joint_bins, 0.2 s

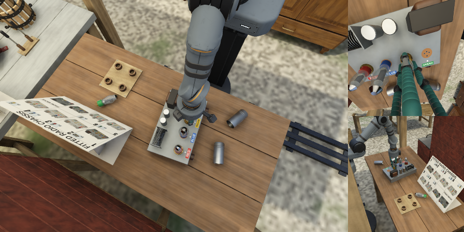R joints -2 -7 46 120 -5 15 60, 535 54 81, 1 0 -100, -81 -59 -1, 33. Torso joints 882. Base. Camera 743 122 820, -24 -17 -95, -46 89 -4

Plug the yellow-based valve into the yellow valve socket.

128 128 127 129 128 127 128 91 128 128 128 128
